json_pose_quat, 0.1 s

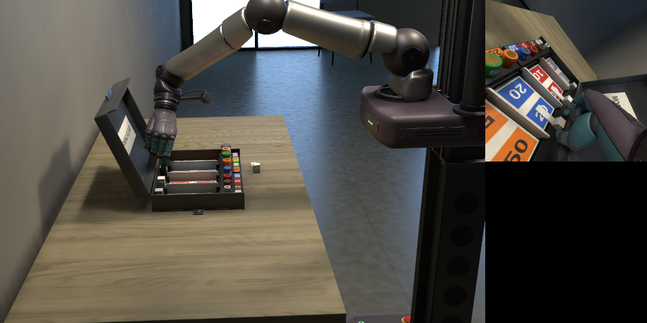R 661 -39 51, 19 7 -98, -4 100 6, 18, tips 15 23 124, 15 70 125, 7 43 72, -10 40 65, -21 39 59. Base. Camera 529 1523 671, -4 -93 -37, -100 5 -1
{"arm": {"position": [0.661, -0.039, 0.051], "rotation": [0.097, -0.016, 0.995, 0.032], "gripper": 0.018, "thumb": [0.015, 0.023, 0.124], "index": [0.015, 0.070, 0.125], "middle": [0.007, 0.043, 0.072], "ring": [-0.010, 0.040, 0.065], "little": [-0.021, 0.039, 0.059]}, "base": [0.000, 0.000, 0.000]}

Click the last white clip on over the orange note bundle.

{"arm": {"position": [0.625, -0.045, 0.089], "rotation": [0.061, 0.098, 0.993, 0.019], "gripper": 0.019, "thumb": [0.015, 0.023, 0.125], "index": [0.015, 0.070, 0.126], "middle": [0.007, 0.043, 0.074]}}
